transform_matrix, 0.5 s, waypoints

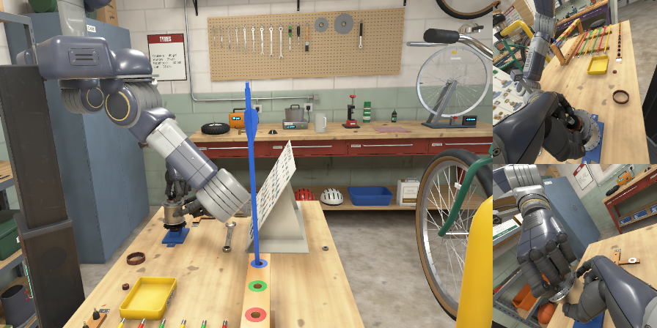R 263 -20 958, -80 52 -29, 54 84 0, 33, tips 14 14 124, 15 80 125, 6 45 63, -10 43 56, -22 42 51. L 251 -12 991, -21 2 -98, 6 100 1, 19, tips 16 -24 107, 17 -71 109, 6 -43 74, -10 -41 66, -22 -39 59. Base. Camera -221 -1005 1393, 60 76 -26, 78 -63 -3
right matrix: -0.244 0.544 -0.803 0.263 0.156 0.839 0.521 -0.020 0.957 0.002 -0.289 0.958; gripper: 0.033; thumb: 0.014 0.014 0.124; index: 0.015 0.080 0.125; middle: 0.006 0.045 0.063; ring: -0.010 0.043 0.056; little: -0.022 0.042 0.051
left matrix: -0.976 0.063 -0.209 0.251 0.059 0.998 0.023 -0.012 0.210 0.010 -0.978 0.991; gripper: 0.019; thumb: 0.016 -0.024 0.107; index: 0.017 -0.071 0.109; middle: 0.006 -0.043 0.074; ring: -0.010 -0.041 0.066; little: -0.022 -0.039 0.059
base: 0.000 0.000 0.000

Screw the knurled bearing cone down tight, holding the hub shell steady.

right matrix: -0.244 0.543 -0.803 0.262 0.155 0.840 0.521 -0.020 0.957 0.003 -0.289 0.957; gripper: 0.019; thumb: 0.016 0.043 0.118; index: 0.018 0.050 0.118; ring: -0.011 0.043 0.055
left matrix: -0.945 0.259 -0.199 0.252 0.251 0.966 0.062 -0.013 0.208 0.009 -0.978 0.990; gripper: 0.000; thumb: 0.017 -0.034 0.103; index: 0.018 -0.061 0.104; middle: 0.006 -0.044 0.069; ring: -0.010 -0.041 0.061; little: -0.020 -0.039 0.055
